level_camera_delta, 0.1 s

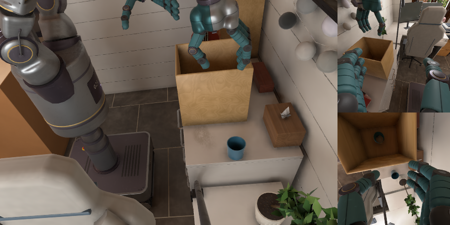R 125 526 769, 18 98 6, 97 -16 -16, 97, tips 0 -64 232, 37 61 234, 0 61 234, -37 61 234. L -146 474 1087, 25 40 -88, -97 4 -25, 202, tips 0 120 232, 37 -117 234, 0 -117 234, -37 -117 234. Camera 889, -9 70 70, 99 13 0

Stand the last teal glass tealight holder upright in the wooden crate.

R508527452491484501501i500500500m500500500r500500500 L500500500500500500500
